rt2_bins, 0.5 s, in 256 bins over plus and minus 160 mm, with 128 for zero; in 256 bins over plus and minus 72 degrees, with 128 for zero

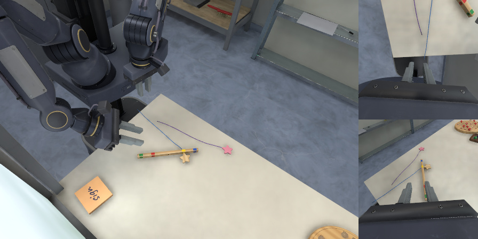R 406 -259 94, 57 58 -58, 71 -70 0, 32. L 297 -115 101, 0 0 -100, -14 -99 0, 22. Camera 680 -490 660, -31 51 -80, 80 60 7

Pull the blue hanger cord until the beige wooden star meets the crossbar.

0 127 129 130 128 128 128 181 128 128 128 128 128 128 204
